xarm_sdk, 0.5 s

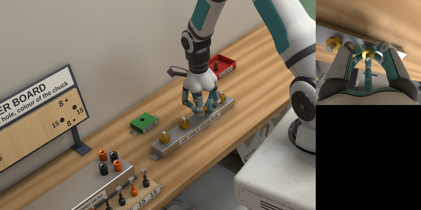R 522 -201 55, 0 0 -100, -70 -71 0, 25, tips 0 -21 146, 20 -7 147, 12 17 146, -12 16 147, -20 -7 147. Camera -255 879 1065, 54 -60 -59, -80 -59 -12
arm.set_servo_cartesian([521.6, -201.2, 55.0, 179.8, 0.2, -44.8])
arm.set_gripper_position(136)
arm.move_thumb(0.0, -20.7, 146.4)
arm.move_index(19.7, -6.7, 146.7)
arm.move_middle(12.2, 17.0, 145.8)
arm.move_ring(-12.2, 16.3, 146.9)
arm.move_little(-19.8, -6.5, 146.5)

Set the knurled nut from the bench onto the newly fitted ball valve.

arm.set_servo_cartesian([521.7, -200.7, 53.0, 180.1, -0.1, -97.9])
arm.set_gripper_position(57)
arm.move_thumb(0.0, -6.7, 139.1)
arm.move_index(-0.2, 1.4, 134.8)
arm.move_middle(3.2, 1.4, 135.9)
arm.move_ring(-0.8, -2.3, 134.9)
arm.move_little(0.2, -2.0, 135.5)
